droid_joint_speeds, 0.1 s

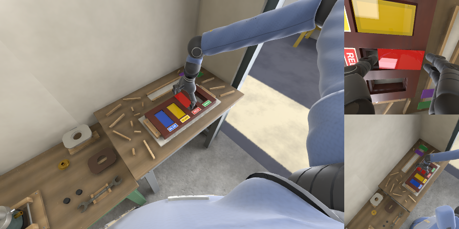R joints 100 43 -121 111 -58 -8 128, 732 -236 58, 14 7 -99, 88 44 16, 124, tips 0 -74 176, 15 72 178, -15 72 178. Torso joints 796. Base. Head -13 53. Camera 129 -24 743, 58 -13 -80, -23 -97 0

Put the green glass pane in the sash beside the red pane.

[0.05, -0.26, 0.02, -0.30, -0.38, 0.54, 0.02, 0.18, 0.000, 0.000, 0.000, 0.000, 0.000, 0.000, 0.000, 0.000, 0.000, 0.000, 0.000, 0.000, 0.01, 0.00, 0.00]
